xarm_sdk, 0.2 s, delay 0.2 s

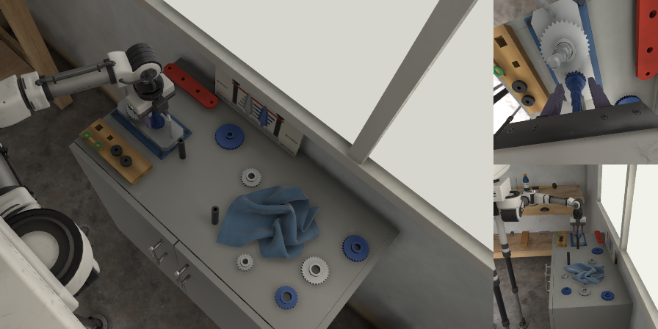R 638 246 74, 1 0 -100, 100 -7 1, 46. Base. Camera 292 -294 1081, 37 25 -90, 67 -73 7
arm.set_servo_cartesian([637.8, 246.5, 74.2, 179.2, 0.1, 86.1])
arm.set_gripper_position(356)
base.move(0.0, 0.0, 0.0)

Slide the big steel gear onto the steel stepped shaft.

arm.set_servo_cartesian([638.4, 194.1, 109.6, 179.2, 0.1, 86.1])
